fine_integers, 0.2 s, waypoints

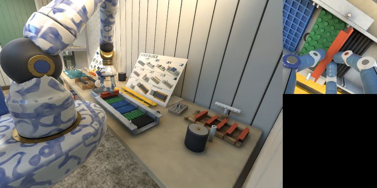R 373 265 69, -3 -12 -99, -2 99 -12, 13, tips 0 -17 148, 9 9 146, -10 9 145. Base. Camera 60 -398 348, 59 71 -38, 78 -63 4
37295,26510,6883,350,-31035,1942,1271,0,-1652,14777,889,950,14572,-983,929,14507,0,0,0

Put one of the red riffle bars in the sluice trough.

37302,26522,6107,349,-31037,1940,0,0,-685,14379,504,234,14214,-667,394,14264,-1,-18,0
